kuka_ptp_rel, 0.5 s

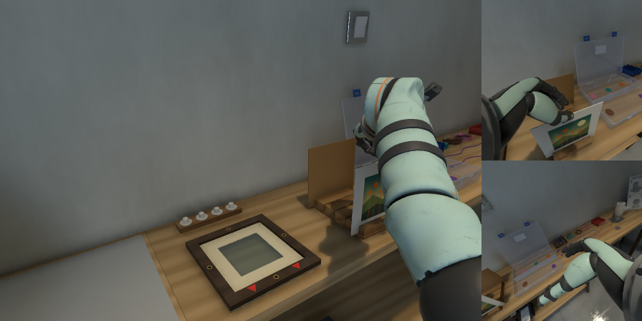R joints 112 80 -32 143 -119 104 -65, 376 -84 347, 23 78 -57, 88 -42 -22, 81, tips 13 -10 103, 18 89 104, 3 90 105. L joints -23 75 61 127 115 -72 76, 420 388 193, 23 -60 -77, -93 -36 -1, 12, tips 13 -27 105, 18 -51 105, 3 -52 105. Torso joints 137. Base. Camera -120 747 413, 92 -11 -37, -13 -99 -5

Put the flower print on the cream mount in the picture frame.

L: PTP_REL {A1 0.61, A2 -0.34, A3 -3.49, A4 0.97, A5 -2.94, A6 2.54, A7 -0.53}
L: GRIP(11.8)
